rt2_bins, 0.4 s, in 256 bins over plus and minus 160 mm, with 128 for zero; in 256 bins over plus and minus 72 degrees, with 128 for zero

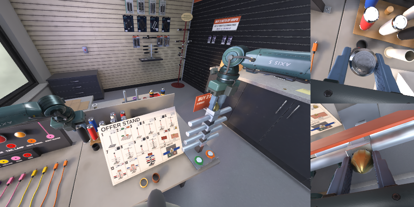R 500 -266 354, 0 0 -100, 33 -94 0, 32. L 486 391 226, 38 16 -91, 39 -92 0, 36. Base. Head 1 34. Camera 118 1 624, 83 1 -56, 1 -100 0

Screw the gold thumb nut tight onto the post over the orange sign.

0 128 128 128 128 128 46 255 128 128 128 128 128 128 254 128 128 128 128 128
